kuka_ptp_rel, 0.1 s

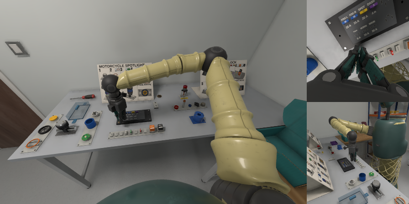R joints 112 31 76 119 105 79 -41, 585 5 72, -1 0 -100, -82 -57 1, 4. Torso joints 495. Base. Head -20 39. Camera 131 -30 534, 73 -27 -63, -34 -94 0

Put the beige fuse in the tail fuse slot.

PTP_REL {A1 0.58, A2 0.77, A3 -1.05, A4 -0.54, A5 0.44, A6 -0.47, A7 7.22}
GRIP(0.0)
